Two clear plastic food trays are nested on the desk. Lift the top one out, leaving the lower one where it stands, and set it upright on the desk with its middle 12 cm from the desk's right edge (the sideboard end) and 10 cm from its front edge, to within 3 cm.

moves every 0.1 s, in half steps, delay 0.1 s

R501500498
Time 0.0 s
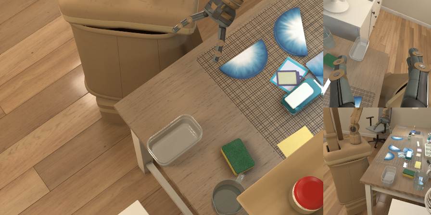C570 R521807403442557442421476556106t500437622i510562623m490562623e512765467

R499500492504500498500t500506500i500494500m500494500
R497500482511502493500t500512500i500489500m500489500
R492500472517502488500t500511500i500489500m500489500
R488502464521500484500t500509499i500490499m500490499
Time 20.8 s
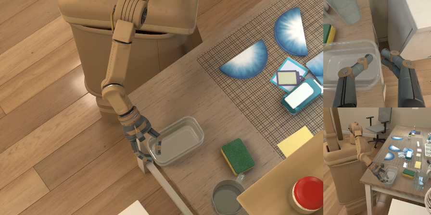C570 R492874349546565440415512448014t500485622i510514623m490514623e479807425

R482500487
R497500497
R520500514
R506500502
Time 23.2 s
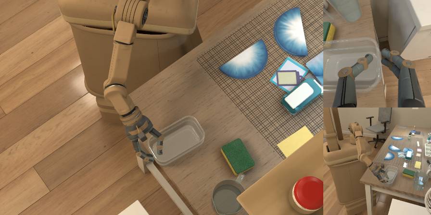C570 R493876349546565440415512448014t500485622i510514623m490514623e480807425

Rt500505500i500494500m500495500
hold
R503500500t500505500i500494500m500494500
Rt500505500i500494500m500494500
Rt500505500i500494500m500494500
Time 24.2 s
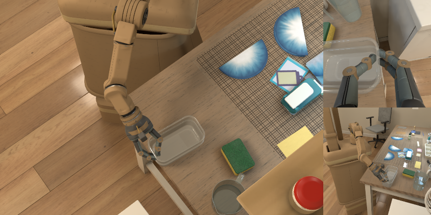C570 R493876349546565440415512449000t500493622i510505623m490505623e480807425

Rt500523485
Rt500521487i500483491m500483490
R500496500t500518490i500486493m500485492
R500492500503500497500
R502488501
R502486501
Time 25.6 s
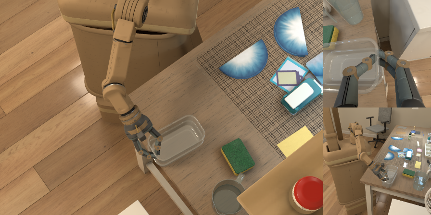C570 R493872349547566441415514449000t500494621i510504622m490506623e480806425

hold
R502500501
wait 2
R502486501
R502470501
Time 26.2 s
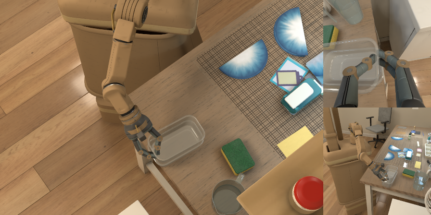C570 R493873349547566441415514449000t500494621i510504622m490506623e480806425

R500462510
R495460522
R488466539500496500500
R484478557501494498500
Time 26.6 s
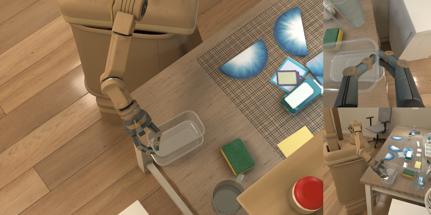C570 R492865351547566441415514449000t500494621i510504622m490506623e479799428

R481494570501494498500
R477508577501492498500
R477524577501492498500
R480536571503492500500
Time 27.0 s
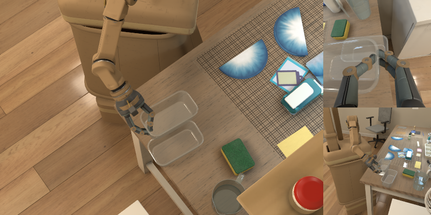C570 R487863366550565443418515445000t500494621i510504622m490506623e475790434

R486548558503492500500
R491554542503494500500
R494554526503496500500
R497550516501496498500t500525483i500483491m500478487
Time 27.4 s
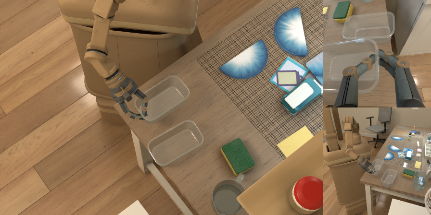C570 R483873379553565446421515441000t500494621i510504622m490506623e470792435

R499542507
R502534501
R502524501502500501500
R502516501t500523485i500485493m500480489
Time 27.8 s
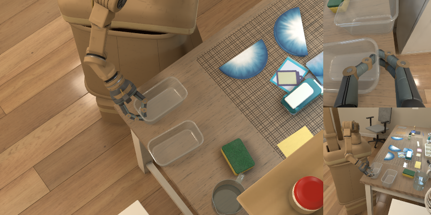C570 R483882381554565447422516440000t500494621i510504622m490506623e467799433

R502510501t500525483i500483491m500478487
Rt500520487i500487494m500482490
Rt500518490i500488495m500484492
hold
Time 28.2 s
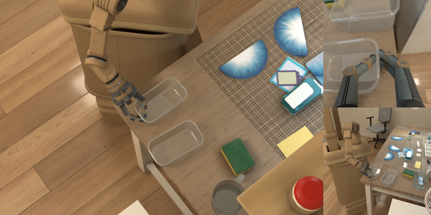C570 R483885381554565447422516440000t500493621i510505623m490506623e466801433

Rt500518489
hold
Rt500510495i500494497m500491496
Rt500501500i500499500m500499500
Rt500499500i500501500m500501500
Rt500499500i500502500m500502500
Rt500498499i500502499m500502499
Rt500498499i500503499m500502499
Rt500491500i500511500m500508500
Rt500487500i500515500m500513500
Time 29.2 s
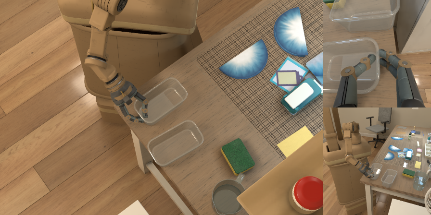C570 R483885381554565447422516440004t500490621i510508623m490509623e466801433

Ri500512500
Rt500494500m500507500
hold
Ri500501500
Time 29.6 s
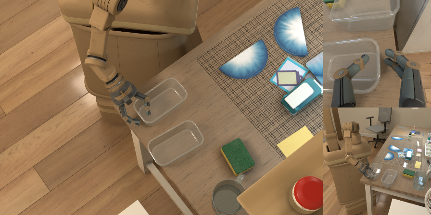C570 R483885381554565447422516440028t500478622i510521623m490520623e466801433

R501490498
R501476498
R499460502
R496448502
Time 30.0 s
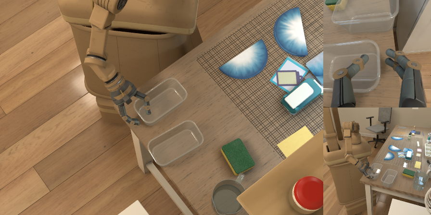C570 R483882381554566447422516440030t500478622i510522623m490521623e467799433

R495438506
R491430514
R489430517
R486438520
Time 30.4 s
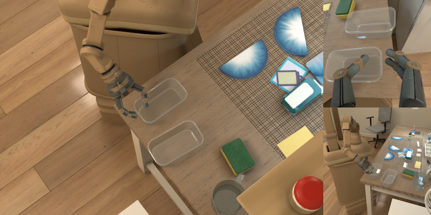C570 R481869382554566447422516440030t500478622i510522623m490521623e468788438

R488450521
R491462521
R494476513
R499490504
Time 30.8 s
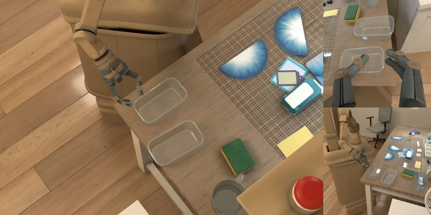C570 R478857387554566447422516440030t500478622i510522623m490521623e470780445

hold
hold
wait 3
R501498498
hold
